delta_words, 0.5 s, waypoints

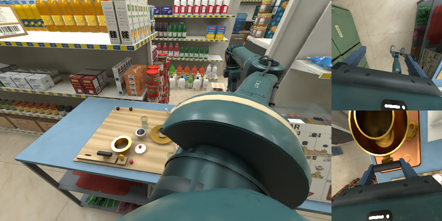R 379 346 650, 21 98 -4, -16 0 -99, 69. L -545 254 -223, 0 100 0, 45 0 89, 110. Base. Head -63 38. Camera 1387, 0 62 79, 100 0 0

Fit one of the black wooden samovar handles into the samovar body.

R down 12 tipaway 0 close 6 L right 0 E501500
